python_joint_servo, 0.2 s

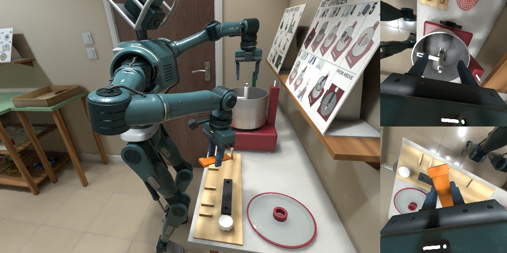R joints 80 85 -90 123 -93 90 7, 314 -373 153, -13 -4 -99, -52 85 4, 31. L joints 109 16 -96 83 -72 92 -31, 475 31 317, 0 0 -100, 99 -13 0, 69. Torso joints 436. Base. Camera 306 -905 551, -11 88 -45, 99 8 -7
right.servo_j([1.392, 1.478, -1.567, 2.149, -1.627, 1.564, 0.125])
right.gripper.move(0.031)
left.servo_j([1.907, 0.285, -1.673, 1.451, -1.248, 1.605, -0.543])
left.gripper.move(0.069)
torso.move(0.436)
base.move(0.000, 0.000, 0.000)

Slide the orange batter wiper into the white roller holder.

right.servo_j([1.516, 1.382, -1.618, 2.117, -1.518, 1.647, 0.470])
right.gripper.move(0.000)
